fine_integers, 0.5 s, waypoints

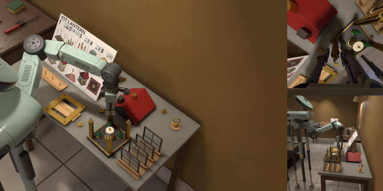R 598 -186 133, 1 0 -100, -83 -56 0, 32. Base. Camera -303 -812 1504, 59 30 -75, 54 -84 8
59810,-18617,13309,-27711,14790,-136,3232,0,0,0

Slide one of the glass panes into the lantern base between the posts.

59774,-21053,19980,-27701,14793,71,4034,42,31,-8
